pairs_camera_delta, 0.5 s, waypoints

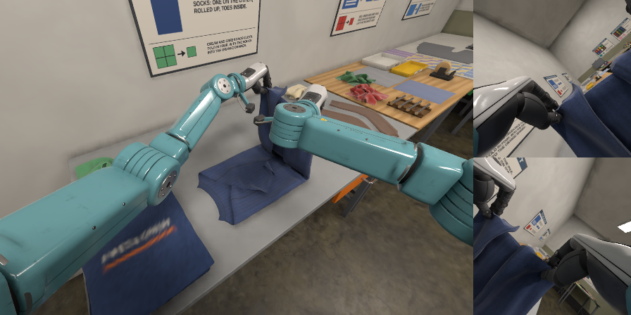R 212 -126 559, 40 17 90, 44 -90 -2, 3, tips 16 34 125, 22 52 126, 4 52 128. L 101 -235 674, 48 12 87, -45 89 12, 1, tips 14 -34 125, 22 -51 126, 3 -51 127. Base. Head 14 43. Camera 1397, 0 -73 -68

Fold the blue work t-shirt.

R: position x=+0 y=+0 z=+0 rotation rx=-0.5 ry=-0.4 rz=+0.4 grip=-3 thumb thumb_x=+4 thumb_y=+40 thumb_z=-21 index index_x=-4 index_y=-29 index_z=-16 middle middle_x=+1 middle_y=-18 middle_z=-10 | L: position x=+0 y=+0 z=+0 rotation rx=-0.4 ry=-0.2 rz=+0.1 grip=-1 thumb thumb_x=+7 thumb_y=-42 thumb_z=-22 index index_x=-5 index_y=+28 index_z=-15 middle middle_x=+2 middle_y=+17 middle_z=-10 | base forward=+40 left=-36 turn_left=+0.0
